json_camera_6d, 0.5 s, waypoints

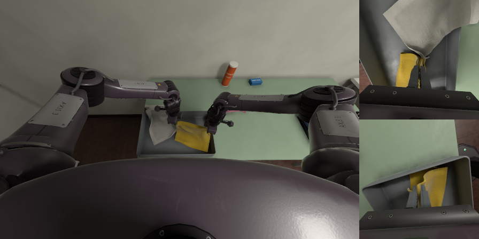R 190 68 768, 3 46 89, -21 87 -45, 5. L -29 15 763, 4 46 89, 21 -87 44, 3. Base. Head 0 62. Camera 850, 0 -47 -89
{"right": {"position": [0.190, 0.068, 0.768], "rotation": [0.978, 0.167, -0.124, -0.205, 0.871, -0.447], "gripper": 0.005}, "left": {"position": [-0.029, 0.015, 0.763], "rotation": [-0.977, -0.167, 0.130, 0.208, -0.874, 0.439], "gripper": 0.003}, "base": [0.000, 0.000, 0.000], "head": [0.001, 1.082]}

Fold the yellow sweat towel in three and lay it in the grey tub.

{"right": {"position": [0.182, 0.070, 0.726], "rotation": [0.978, 0.163, -0.130, -0.204, 0.873, -0.442], "gripper": 0.001}, "left": {"position": [-0.035, 0.016, 0.717], "rotation": [-0.977, -0.168, 0.130, 0.208, -0.876, 0.435], "gripper": 0.000}, "base": [0.000, 0.000, 0.000], "head": [0.000, 1.082]}
